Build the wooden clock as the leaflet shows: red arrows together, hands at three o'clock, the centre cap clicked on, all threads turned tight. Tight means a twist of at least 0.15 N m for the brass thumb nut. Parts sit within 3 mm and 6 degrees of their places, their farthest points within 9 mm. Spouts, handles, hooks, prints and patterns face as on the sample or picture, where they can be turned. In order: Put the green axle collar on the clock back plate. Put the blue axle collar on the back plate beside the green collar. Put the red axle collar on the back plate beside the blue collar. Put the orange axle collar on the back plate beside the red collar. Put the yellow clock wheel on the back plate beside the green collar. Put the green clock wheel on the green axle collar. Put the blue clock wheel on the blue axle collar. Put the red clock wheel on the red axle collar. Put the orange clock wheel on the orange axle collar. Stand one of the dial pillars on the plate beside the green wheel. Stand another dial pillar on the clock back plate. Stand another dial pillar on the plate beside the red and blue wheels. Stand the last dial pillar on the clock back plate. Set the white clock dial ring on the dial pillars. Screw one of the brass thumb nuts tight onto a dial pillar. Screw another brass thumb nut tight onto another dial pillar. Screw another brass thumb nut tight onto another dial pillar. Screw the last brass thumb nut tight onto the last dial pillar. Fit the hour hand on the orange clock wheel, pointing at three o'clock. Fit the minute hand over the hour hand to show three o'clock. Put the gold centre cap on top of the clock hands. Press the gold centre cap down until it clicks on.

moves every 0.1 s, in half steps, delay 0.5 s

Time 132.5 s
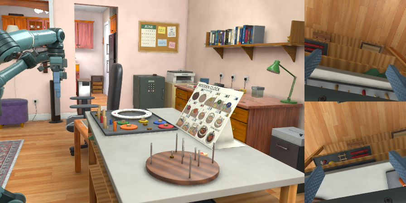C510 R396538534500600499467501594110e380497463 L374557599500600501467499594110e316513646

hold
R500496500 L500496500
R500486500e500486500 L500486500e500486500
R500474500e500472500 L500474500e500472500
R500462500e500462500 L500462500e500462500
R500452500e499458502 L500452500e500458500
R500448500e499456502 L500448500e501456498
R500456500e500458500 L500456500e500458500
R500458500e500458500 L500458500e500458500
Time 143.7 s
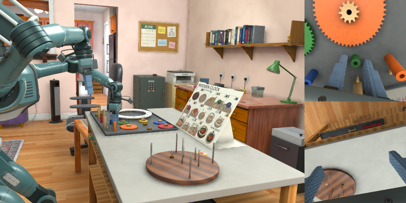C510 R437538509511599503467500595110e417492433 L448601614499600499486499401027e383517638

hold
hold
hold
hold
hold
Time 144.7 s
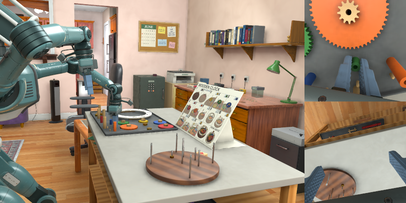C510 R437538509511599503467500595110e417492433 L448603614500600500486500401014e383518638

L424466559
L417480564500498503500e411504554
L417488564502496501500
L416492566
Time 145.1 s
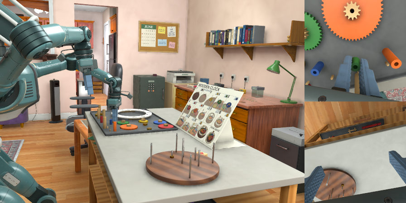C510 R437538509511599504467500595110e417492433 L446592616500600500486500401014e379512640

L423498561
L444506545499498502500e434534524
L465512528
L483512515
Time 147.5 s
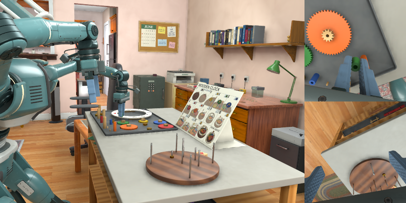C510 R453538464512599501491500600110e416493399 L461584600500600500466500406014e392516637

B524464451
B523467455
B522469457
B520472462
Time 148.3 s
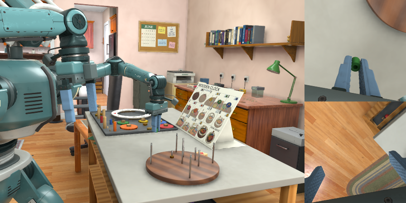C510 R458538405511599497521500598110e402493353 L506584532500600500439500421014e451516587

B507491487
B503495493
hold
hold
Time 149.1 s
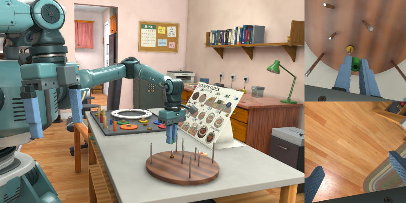C510 R454539379511599496534500594110e390493333 L519584498500600500429500429014e474516557

hold
L518496507
L538492513
L551492516500502500500
L555496518
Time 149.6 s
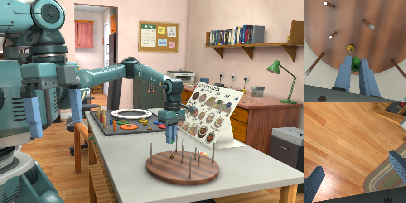C510 R453538379511599496534500594110e390493333 L518584499500600500429500429014e474516557

L543504514
L525512510
L510510503
hold
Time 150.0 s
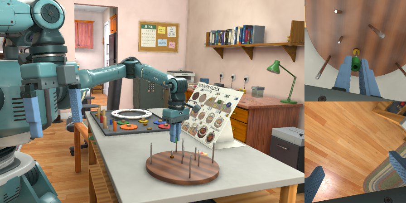C510 R453538379511599496534500594110e391493333 L524583500500600500429500429014e475516556

hold
hold
L500502500
L500506500
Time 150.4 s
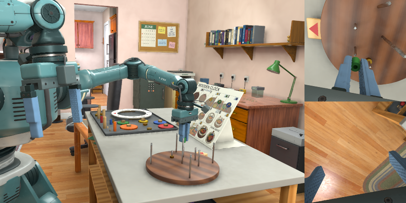C510 R454538379511599496534500594110e390493333 L532584503500600500429500430014e477516553

L500510500
L500512500
L498512499498500499500
L498510499
L500510500
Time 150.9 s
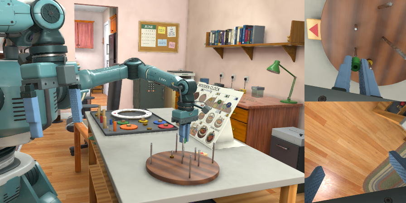C510 R454538379511599496534500594110e390493333 L532584503500600500429500430014e478516553

L500508500
L500506500
L500508500
L500510500
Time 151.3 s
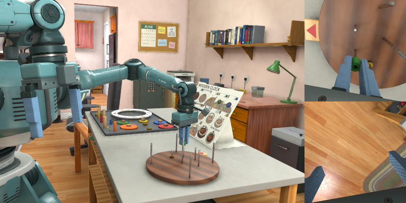C510 R454538379511599496534500594110e390493333 L532587503500600499429500430014e478517553

L500510500
L500508500
hold
hold
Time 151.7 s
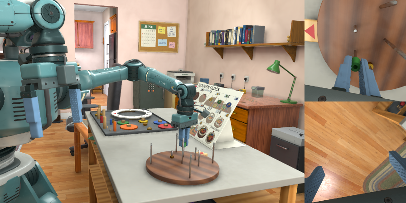C510 R454538379511599496534500594110e390493333 L532589503500600499429500430014e478518553

L500502500
L500516500
L500530500
L500532500
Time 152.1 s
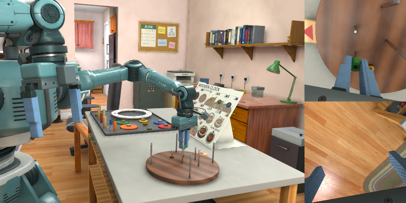C510 R454538379511599496534500594110e390493333 L532591503500600499429500430014e478519553

L500530500
L500524500
L500516500500500500510
L500508500500500500509
hold
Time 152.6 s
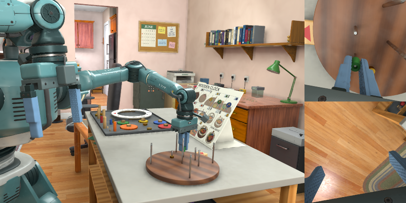C510 R454538379511599496534500594110e390493333 L532594503500600499429499430014e478520553

hold
hold
hold
hold
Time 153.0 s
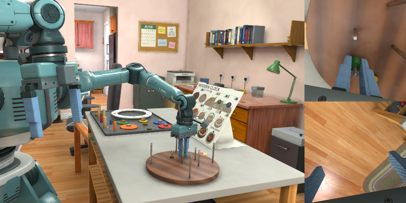C510 R454538379511599496534500594110e390493333 L532599503500600499429499430017e479522552

hold
hold
Le500512503
Le495520509
L499502502e495524509
Le495526509
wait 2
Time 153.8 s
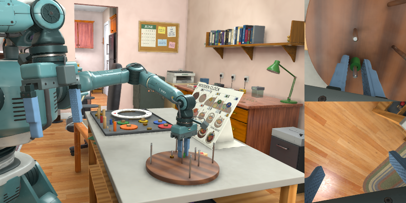C510 R454538379511599496534500594110e390493333 L532599502500600499429500430023e479522552

hold
hold
L500468500
L500434500
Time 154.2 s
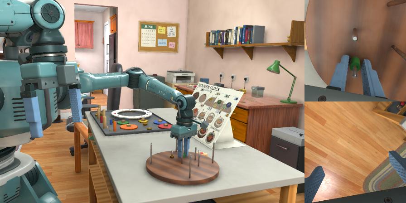C510 R454538379511599496534500594110e390493333 L532599502500600499429499430023e479527554

L500410500
L497404503500500500504
L483414525
L467430551
L452460569
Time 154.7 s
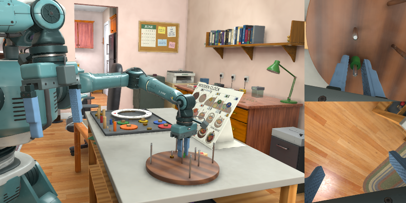C510 R454538379511599496534500594110e390493333 L532597503500600499429500430023e478527554

L443486580500502503500
L439502585
L441508586
L439510585
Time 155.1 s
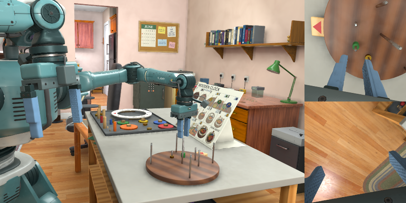C510 R454538379511599496534500594110e390492333 L530577505501600499429500430027e475522557

L441510583
L439510585
L439510585502502501500
L439510585e417542520
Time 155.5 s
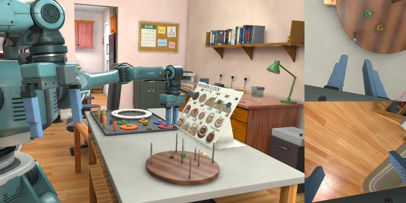C510 R454538379511599496534500594110e390493333 L520572519500600499428500431027e461525570

L439510585
L441512583e414520511
L441510583e411494508
L439508585e412478504
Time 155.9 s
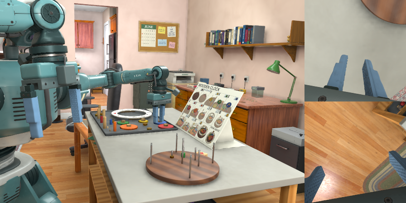C510 R454538379511599496534500594110e390493333 L506574540501600499428500431027e442533580

L439508585e419472499
L439508585501502498500e424482493
L439508585e432498489
L439510585e443502488
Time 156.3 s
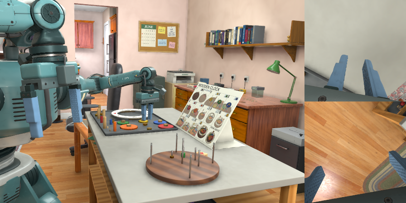C510 R454538379511599496534500594110e390493333 L493577559501600499427500431027e423540584

L441510583502500501500e449504487
L439510582e456498488
L438510584e463500488
L439508585e472500490
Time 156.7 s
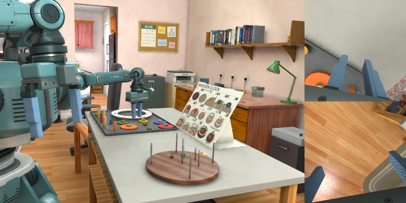C510 R454538379511599496534500594110e390493333 L479579578501600500427500432027e405535583

L441510583500502500500e476498491
L439510582e482498493
L440510580e493502497
L443510580e500502500
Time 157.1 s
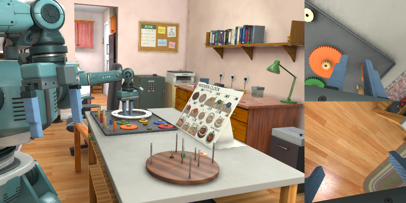C510 R454539379511599496534500594110e390493333 L466581596501600500427500432027e393536581

L446510577
L458506559502502501500
L473502537
L488502518
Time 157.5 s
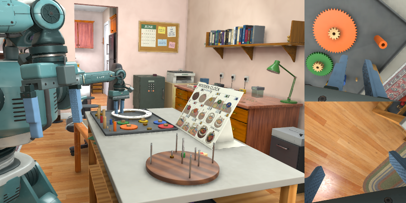C510 R454538379511599496534500594110e390493333 L453583615501600500426500433027e388536579

L498500506
hold
hold
L501526498
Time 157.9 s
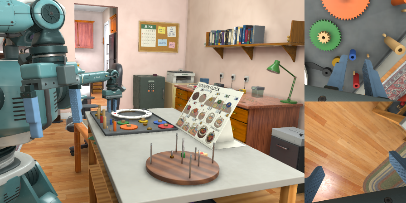C510 R453538379511599496534500594110e390492333 L442585631501600500426500433027e388535579

L501552498
L501560498e501530498
L501558498
L500544500
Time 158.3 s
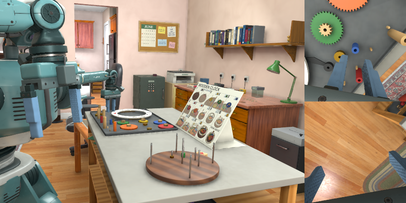C510 R454538379511599496534500594110e390492333 L440585634500600500425500433027e389535579

L500530500
L500516500
hold
hold
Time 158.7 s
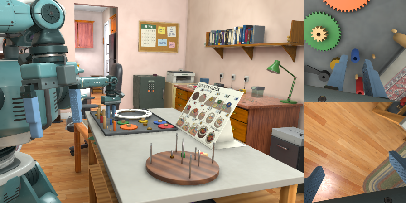C510 R453538379511599496534500594110e390493333 L441596634501600500425500433027e389539579

L500498500500500500473
hold
hold
hold
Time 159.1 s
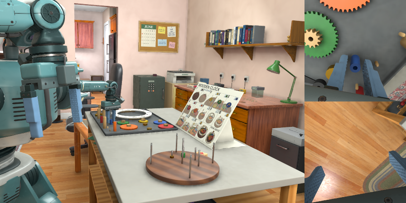C510 R454538379511599496534500594110e390493333 L441602634500600500426500433027e389542579

hold
hold
L500466500
L503432497
L511416486500498500500e496470502
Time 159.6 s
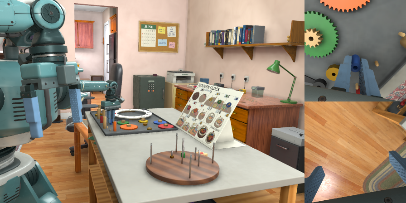C510 R454538379511599496534500594110e390493333 L441601634500600500426500433014e389541579

L527416473500496500500e502478501
Re500498500 L549436452498494499500
L565464435498492499500e509488505
L573480425499490502500e518492507
L576484422499490502500e522494508
